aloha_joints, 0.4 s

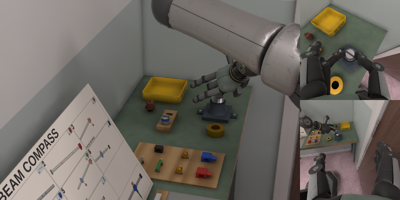R joints -5 55 43 137 -79 8 173, 464 -298 296, 65 58 -50, 68 -74 2, 126, tips 0 -75 145, 23 74 147, 0 74 147, -23 74 147. L joints 100 21 -121 105 -47 -42 -115, 645 55 91, 71 -9 -70, -18 -98 -6, 17, tips 0 18 144, 23 -78 145, 0 -17 146, -23 -78 145. Torso joints 705. Base. Camera -457 796 778, 80 -37 -48, -43 -90 -2
[1.748, 0.366, -2.112, 1.839, -0.817, -0.732, -2.009, 0.14, 0.000, 0.018, 0.144, 0.023, -0.078, 0.145, 0.000, -0.017, 0.146, -0.023, -0.078, 0.145, -0.080, 0.968, 0.758, 2.387, -1.387, 0.138, 3.012, 1.00, 0.000, -0.075, 0.145, 0.023, 0.074, 0.147, 0.000, 0.074, 0.147, -0.023, 0.074, 0.147, 0.705, 0.000, 0.000, 0.000]

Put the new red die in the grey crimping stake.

[1.762, 0.357, -2.066, 1.753, -0.886, -0.519, -2.025, 0.02, 0.000, -0.005, 0.133, 0.023, -0.078, 0.146, 0.000, 0.020, 0.125, -0.023, -0.078, 0.145, -0.080, 0.968, 0.759, 2.388, -1.388, 0.138, 3.013, 1.00, 0.000, -0.075, 0.145, 0.023, 0.074, 0.147, 0.000, 0.074, 0.147, -0.023, 0.074, 0.147, 0.705, 0.000, 0.000, 0.000]
